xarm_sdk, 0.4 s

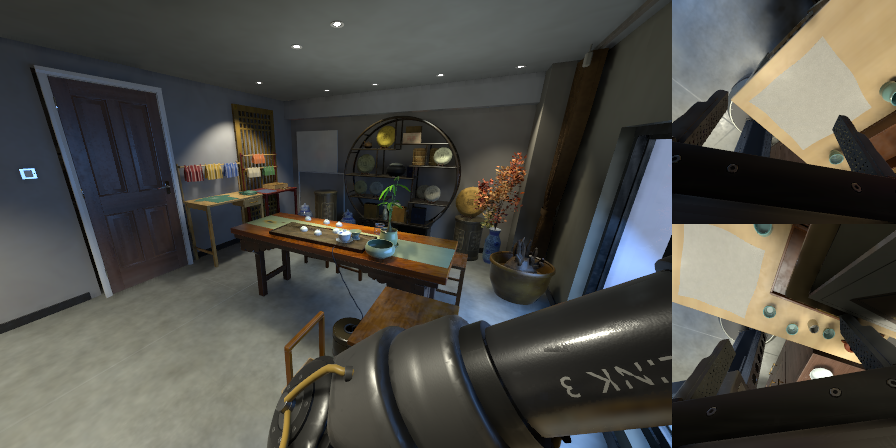R 362 -385 456, 0 0 -100, 0 -100 0, 110. L 524 -51 284, 0 0 -100, 0 -100 0, 110. Base. Head 86 17. Camera 57 93 630, 7 95 -29, 100 -7 0
right.set_servo_cartesian([361.6, -385.1, 456.0, -179.9, 0.0, -0.1])
right.set_gripper_position(850)
left.set_servo_cartesian([523.6, -51.2, 284.2, -180.0, 0.0, 0.0])
left.set_gripper_position(850)
base.move(0.0, 0.0, 0.0)
head.move(85.8, 17.1)

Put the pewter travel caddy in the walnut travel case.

right.set_servo_cartesian([361.7, -385.2, 456.3, -180.0, 0.0, -0.1])
base.move(0.0, 0.0, 1.5)
